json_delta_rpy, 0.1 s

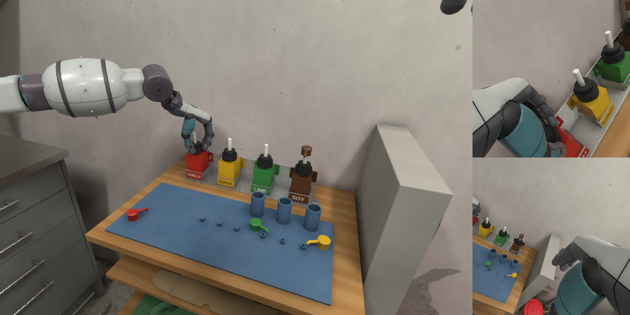R 520 -332 509, 0 0 -100, 100 0 0, 119, tips 21 -14 152, 30 130 154, 6 130 155. L 905 199 119, 0 0 -100, -95 32 -1, 33, tips 27 -31 153, 31 -80 153, 5 -89 155. Camera 255 -270 472, 80 40 -44, 46 -89 2

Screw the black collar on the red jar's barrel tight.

{"right": {"position": {"x": 0.2, "y": 0.3, "z": 0.0}}, "left": {"position": {"x": 0.0, "y": 0.4, "z": -0.2}, "grip": 0.29}}
